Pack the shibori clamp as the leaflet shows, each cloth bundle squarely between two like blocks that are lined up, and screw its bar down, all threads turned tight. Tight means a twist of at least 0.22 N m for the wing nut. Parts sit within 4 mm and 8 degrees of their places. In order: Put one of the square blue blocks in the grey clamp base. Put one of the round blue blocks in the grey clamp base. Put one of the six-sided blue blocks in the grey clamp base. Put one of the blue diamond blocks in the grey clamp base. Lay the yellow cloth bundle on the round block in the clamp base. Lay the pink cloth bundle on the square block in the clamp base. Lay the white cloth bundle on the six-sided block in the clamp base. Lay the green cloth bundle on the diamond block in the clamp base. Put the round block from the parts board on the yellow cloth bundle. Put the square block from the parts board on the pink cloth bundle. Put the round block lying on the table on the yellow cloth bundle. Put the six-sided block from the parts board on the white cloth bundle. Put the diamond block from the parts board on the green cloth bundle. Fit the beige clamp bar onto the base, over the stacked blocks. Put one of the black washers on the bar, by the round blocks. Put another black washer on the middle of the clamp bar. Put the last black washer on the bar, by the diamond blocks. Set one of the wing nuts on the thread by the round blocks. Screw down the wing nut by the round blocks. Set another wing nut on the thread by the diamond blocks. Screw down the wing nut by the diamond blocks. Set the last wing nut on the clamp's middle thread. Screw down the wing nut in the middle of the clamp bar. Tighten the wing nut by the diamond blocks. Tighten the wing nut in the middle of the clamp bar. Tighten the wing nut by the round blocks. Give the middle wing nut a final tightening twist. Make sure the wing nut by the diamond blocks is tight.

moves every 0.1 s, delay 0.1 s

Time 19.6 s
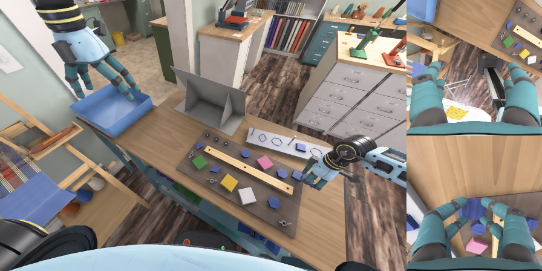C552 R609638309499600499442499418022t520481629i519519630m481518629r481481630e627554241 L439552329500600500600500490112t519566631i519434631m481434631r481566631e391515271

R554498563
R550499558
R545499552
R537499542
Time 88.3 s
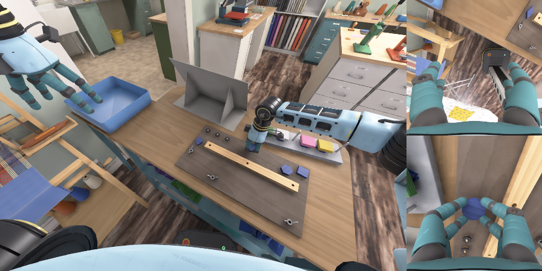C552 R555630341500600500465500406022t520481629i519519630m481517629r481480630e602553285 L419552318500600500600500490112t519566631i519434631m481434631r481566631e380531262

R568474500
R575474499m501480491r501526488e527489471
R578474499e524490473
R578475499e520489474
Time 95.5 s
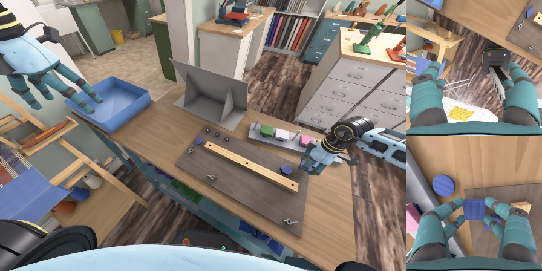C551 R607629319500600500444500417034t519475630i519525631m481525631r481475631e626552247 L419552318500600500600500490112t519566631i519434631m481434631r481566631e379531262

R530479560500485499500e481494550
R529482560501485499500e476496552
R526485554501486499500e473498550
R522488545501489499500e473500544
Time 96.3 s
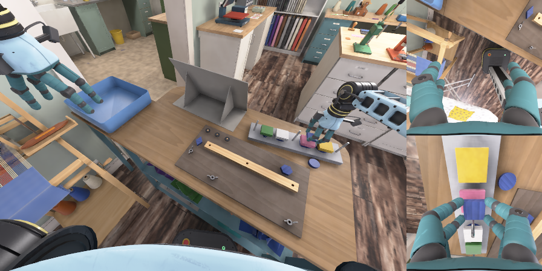C552 R621620348500600499465499406034t519475630i519525631m481525631r481475631e614551273 L419552318500600500600500490112t519566631i519434631m481434631r481566631e379531262

hold
hold
R500505499
R500510498501501499500
R500513498
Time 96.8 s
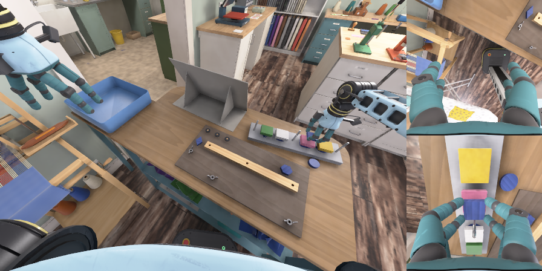C552 R621621349500600500466500406034t519475630i519525631m481525631r481475631e613551274 L419552318500600500600500490112t519566631i519434631m481434631r481566631e379531262

R500512499
R500509499500500500500
R500506499t500510498i500483495m500484495r500516495
Rt500503500i500494499m500494499r500506499
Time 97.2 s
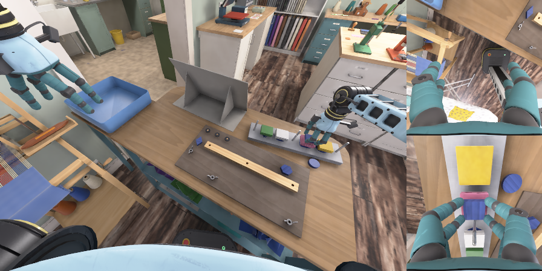C552 R621625349501600500466500406034t519475630i519525631m481525631r481475631e613552274 L419552318500600500600500490112t519566631i519434631m481434631r481566631e379531262

Rt500499500i500501500m500501500r500499500
Rt500497500i500503500m500503500r500497500
Rt500496500i500504500m500504500r500496500
hold
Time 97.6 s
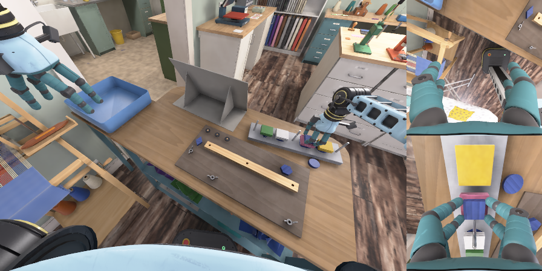C552 R621625349501600500466500406038t519473630i519527631m481527631r481473631e613553274 L419552318500600500600500490112t519566631i519434631m481434631r481566631e379531262

Ri500503500m500503500r500497500
Rt500499500
Rt500499500
Rt500498500i500501500r500499500
Rm500501500
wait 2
R500489498500499500500i500499500
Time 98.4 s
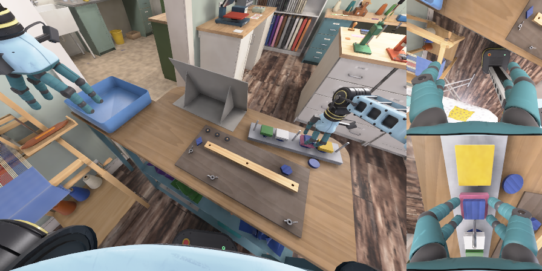C552 R621625349501600500466500406046t519469631i519531631m481531631r481469631e613553274 L419552318500600500600500490112t519566631i519434631m481434631r481566631e379531262

R500479496500497500500t500505500i500492499m500492499r500508499
R500471490500487500500t500502500i500498500m500498500r500502500
R500470482500475500500t500507499i500489498m500489498r500511498
R500476477500464500500t500500501i500502501m500502501r500498501
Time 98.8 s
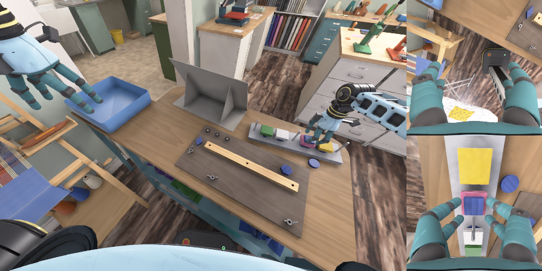C552 R622621348501600500470500405040t519471631i519527631m481527630r481473631e614551272 L419552318500600500600500490112t519566631i519434631m481434631r481566631e379531262

R501484475500457500500t500499501
R501494475499454500500i500505501r500495501
R501500476499452500500t500499500
R501504477499452500500
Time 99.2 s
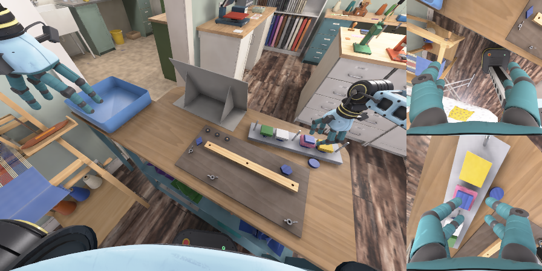C552 R622615341501600501512501401040t519471631i519528631m481528631r481472631e620548264 L419552318500600500600500490112t519566631i519434631m481434631r481566631e379531262

R501506477499452500500
R501509476499452501500
R500514476499452501500
R501523476499455500500
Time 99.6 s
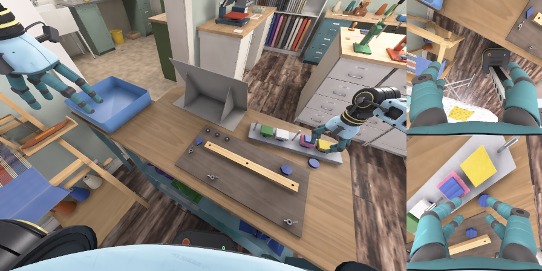C552 R622617334501600501561500420041t519471631i519529631m481529631r481471631e623549257 L419552318500600500600500490112t519566631i519434631m481434631r481566631e379531262

R501531476499459500500
R501534480500469500500
R500532485500479500500e502504495
R500522491500488500500
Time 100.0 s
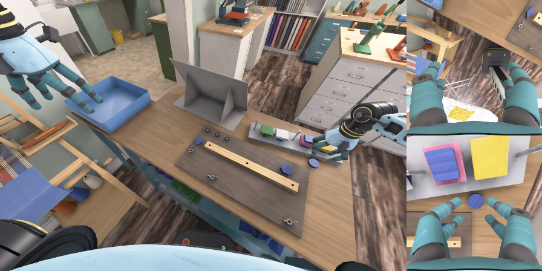C552 R623625327501600500590499456041t519471631i519529631m481529631r481471631e625552252 L419552318500600500600500490112t519566631i519434631m481434631r481566631e379531262

R500512495
hold
hold
hold
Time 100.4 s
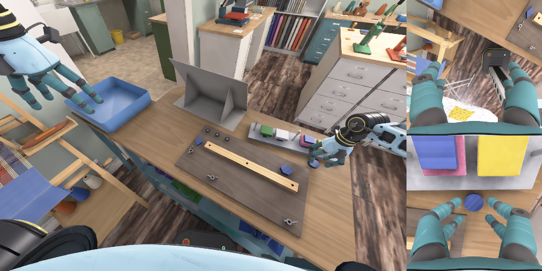C552 R623631325501600500594499466041t519471631i519529631m481529631r481471631e625553251 L419552318500600500600500490112t519566631i519434631m481434631r481566631e379531262

hold
R499507499
R499514500500500501500
R499518500
R500517500t500505500i500495500m500495500r500505500
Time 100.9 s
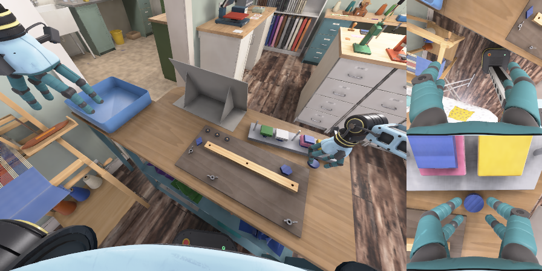C552 R623632325501600500594499466041t519471631i519529631m481529631r481471631e625553252 L419552318500600500600500490112t519566631i519434631m481434631r481566631e379531262

R500513499
R500509499t500505500i500495500m500494500r500505500
Rt500505500i500495500m500494500r500505500
Rt500505500i500495500m500494500r500505500
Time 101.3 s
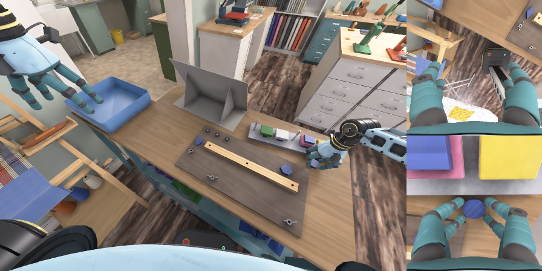C552 R623638325500600500594500466033t519476631i519525631m481525631r481475631e624554253 L419552318500600500600500490112t519566631i519434631m481434631r481566631e379531262

Rt500502499i500497499m500497499r500503499
Rt500508497i500487496m500487495r500513496
Rt500515494i500477490m500476490r500523491
Rt500518493i500473488m500472487r500527488
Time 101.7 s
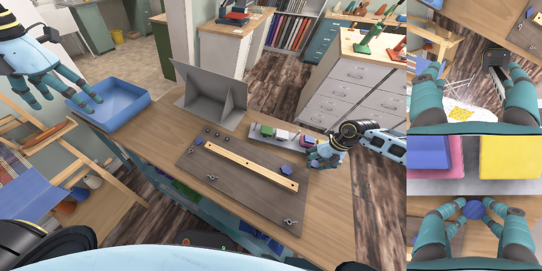C552 R623639325500600500594500466027t519478631i519522631m481522631r481478631e624555254 L419552318500600500600500490112t519566631i519434631m481434631r481566631e379531262

R500494499i500474488
R500484499
R500475500500501500500m500475489
R501470500500502500500
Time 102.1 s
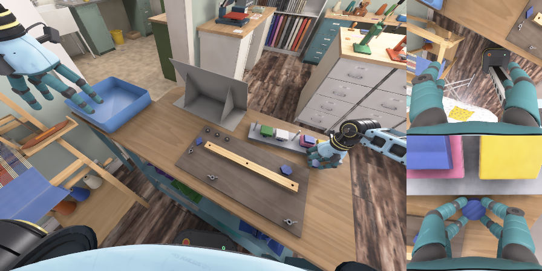C552 R623637325500600500594500466022t520481630i519519630m481518630r481481630e625554253 L419552318500600500600500490112t519566631i519434631m481434631r481566631e379531262

R505470505500509500500
R511473512500519500500
R516478518500530500500
R519483522500538500500
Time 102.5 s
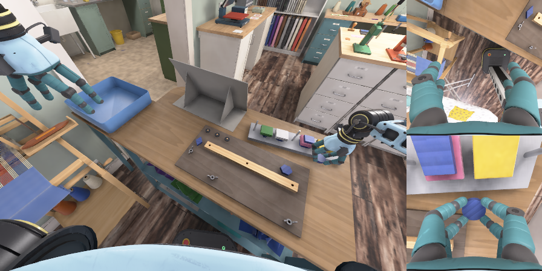C552 R623629326500600500592500461022t520481630i519519630m481518630r481481630e625552252 L419552318500600500600500490112t519566631i519434631m481434631r481566631e379531262

R520487523500543500500
R520490522500544499500
R519491521500544499500
R519492520500541499500
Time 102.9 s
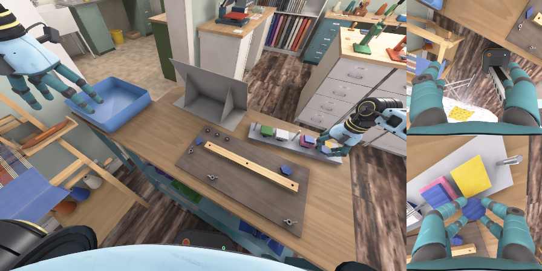C552 R630623334499600500564500423022t520481630i519519630m481518630r481481630e622552259 L419552318500600500600500490112t519566631i519434631m481434631r481566631e379531262

R518493519501536499500e486498525
R516494517501530499500
R512495513501522499500
R507497508
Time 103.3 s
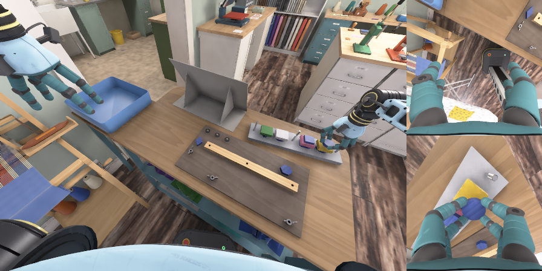C552 R636622340499600500528500404022t520481630i519519630m481518630r481481630e618552267 L419552318500600500600500490112t519566631i519434631m481434631r481566631e379531262

hold
hold
Ri501474488m501476489r501525488
Ri501474488m501476489r501525488
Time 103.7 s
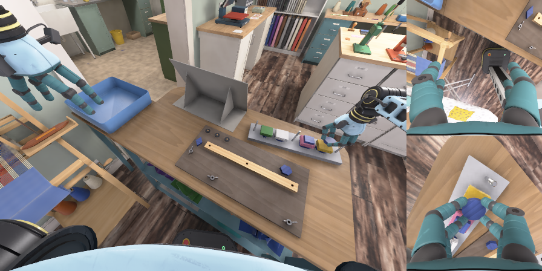C552 R638621342500600500517500401022t520481630i519519630m481518630r481481630e616552270 L419552318500600500600500490112t519566631i519434631m481434631r481566631e379532262

R500500499i501474488m501476489r501525488
R500505499t498516494i501474488m501476489r501525488
R500510498i501474488m501476489r501525488
R500513498i501474488m501476489r501525488
R500512499i502474488m502476489r502525488
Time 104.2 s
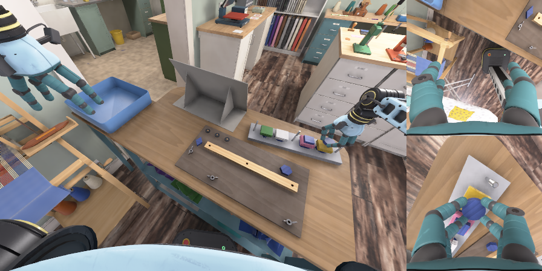C552 R638623342500600500517500401022t520481630i519519630m481518630r481481630e616553270 L419552318500600500600500490112t519566631i519434631m481434631r481566631e379532262

R499510499i502474488m502476489r502525488
R499506499t499512496i501480492m501482493r501519492
R499503499t499504499i500493498m500494498r500507498
Rt500499500i500501500m500501500r500499500
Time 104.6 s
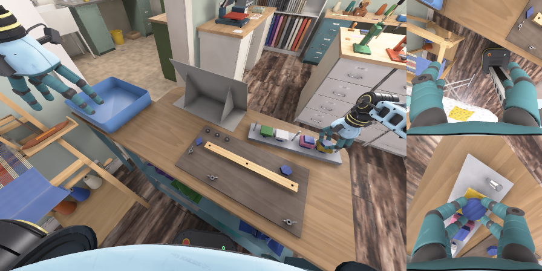C552 R638626342500600500517500401022t520481630i519519630m481518630r481481630e615554270 L419552318500600500600500490112t519566631i519434631m481434631r481566631e379532262

Rt500497500i500503500m500503500r500497500
Rt500495500i500504500m500505500r500495500
Rt499491500i500508500m500510500r500492500
Rt499491500i500508500m500510500r500491500
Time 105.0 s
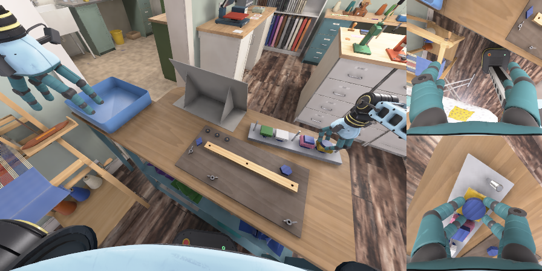C552 R638627342500600500517500401031t520476630i519523631m481523630r481476630e615555271 L419552318500600500600500490112t519566631i519434631m481434631r481566631e379532262

Rt499495500i500506500m500506500r500494500
Rt499499501r500498501
Rm500500501
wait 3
R500489499
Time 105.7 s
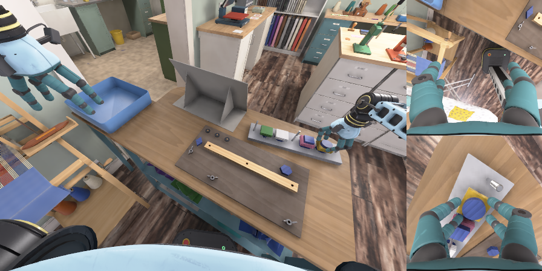C552 R638627342500600500517500401044t518470631i519530631m481530631r481470631e615555271 L419552318500600500600500490112t519566631i519434631m481434631r481566631e379532262

R499480498
R493475495500498500500
R484477491500494500500
R471486484500488500500
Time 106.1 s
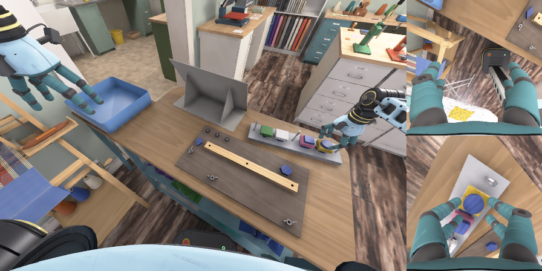C552 R637622342500600500517500402044t518470631i519530631m481530631r481470631e616553269 L419552318500600500600500490112t519566631i519434631m481434631r481566631e379532262

R460496478500482500500t500501500i500499501m500498500r500502500
R451503473499476501500t500504499i500494499m500493498r500507498
R446507471499471501500t500501500i500500501m500499500r500501500
R445510470499468501500i500499500
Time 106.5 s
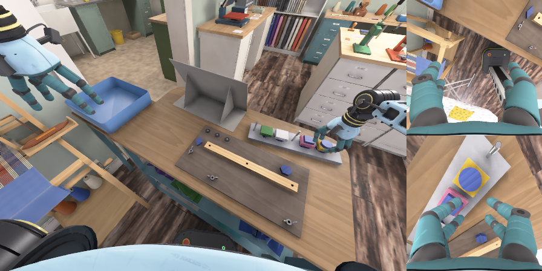C552 R625620336501600501537500407039t518472631i519528631m481527631r481473631e621550261 L419552318500600500600500490112t519566631i519434631m481434631r481566631e379532262

R445512470499467501500
R445515470499467501500
R445516470499468501500r500499500
R446516471499470501500
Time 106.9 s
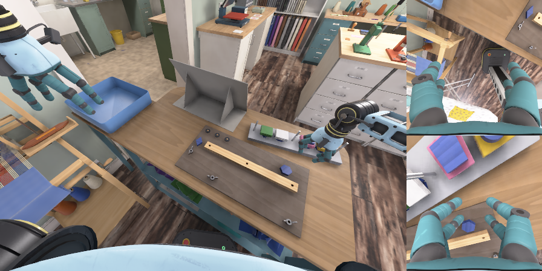C552 R608624327501600501567500426041t518472631i519528631m481528631r481472631e624551254 L419552318500600500600500490112t519566631i519434631m481434631r481566631e379531262

R449515472500473501500e501501497 Le501499501
R456512476500479501500
R465509480500484501500
R477506487
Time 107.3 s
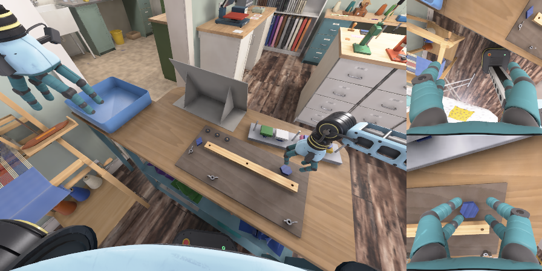C552 R592628318501600501585500448041t518472631i519528631m481528631r481471631e625552252 L419552318500600500600500490112t519566631i519434631m481434631r481566631e379531262

hold
hold
hold
hold
hold
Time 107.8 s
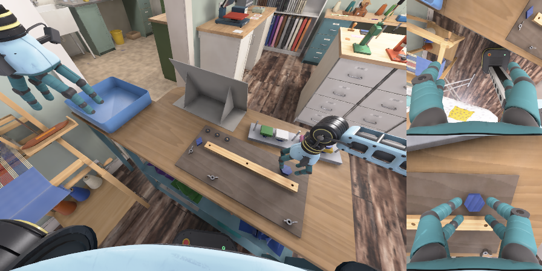C552 R588629316500600500588500453041t518472631i519528631m481528631r481471631e625552252 L419552318500600500600500490112t519566631i519434631m481434631r481566631e379531262

R500508499
R500515498
R500520498
R500518499t500505500i500495500m500494500r500505500
R500514499500499500500
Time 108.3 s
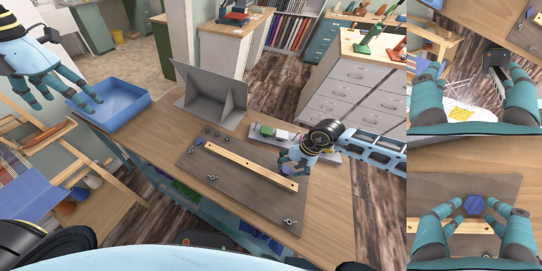C552 R588633316500600500588500452041t518472631i519528631m481528631r481471631e625553253 L419552318500600500600500490112t519566631i519434631m481434631r481566631e379531262

R500509499t500505500i500495500r500506500
Rt500505500i500495500m500495500r500506500
R500502499500500500500t500502499i500497499m500497499r500503499
Rt500508498i500488497m500487496r500512496
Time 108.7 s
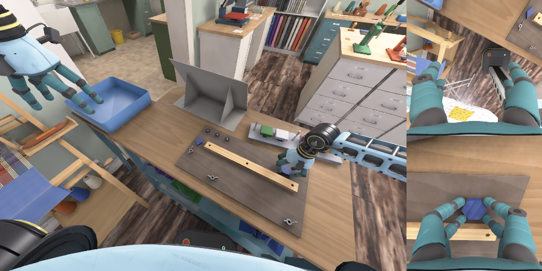C552 R588637316500600500588500453031t518477631i519524631m481523631r481476631e624554254 L419552318500600500600500490112t519566631i519434631m481434631r481566631e379531262

R500500499t500514495i500478492m500477491r500522491
Rt500519493i500473488m500472487r500528487
Rm500474488r500526488
R500494500500501500500t500515494i500476490m500477490r500524490
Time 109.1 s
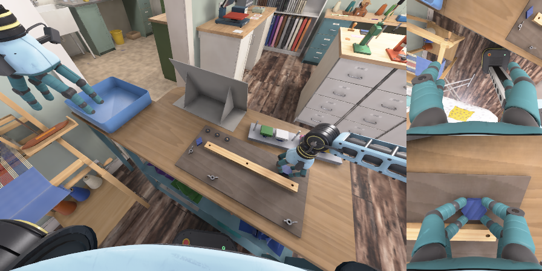C552 R588637316500600500588500453023t519480630i519519630m481518630r481481630e624554254 L419552318500600500600500490112t519566631i519434631m481434631r481566631e379531262

R500483502t500514495i500477490m500478490r500522491
R502476513500507500500t499513495i500478491m500479491r500521491
R505474528500515500500i500479491
R507476543500524500500r500520492e488493530
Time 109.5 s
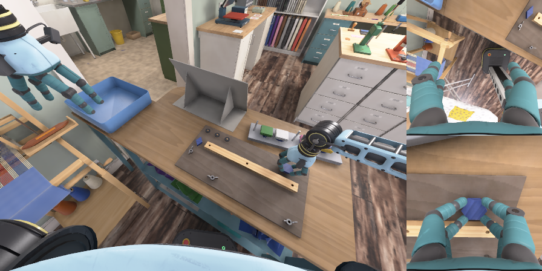C552 R588633317500600500587500451023t519481630i519520630m481518630r481481630e624553254 L419552318500600500600500490112t519566631i519434631m481434631r481566631e379531262

R509480553500532500500e483493537
R509482557500537500500e478494541
R509484557501539500500
R509485556501539499500
